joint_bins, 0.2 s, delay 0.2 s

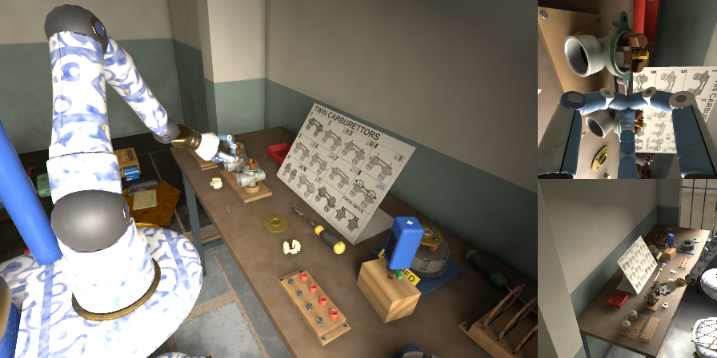R joints -80 35 -24 119 83 -35 3, 471 350 958, 84 3 -54, 46 -53 71, 0, tips 0 -7 133, 7 4 133, -7 4 133. Torso joints 536. Base. Camera 120 -476 1410, 43 73 -52, 87 -50 2

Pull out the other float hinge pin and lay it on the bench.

161 103 149 148 44 142 199 0 128 128 128 128 128 128 128 128 128 128 128 128 128
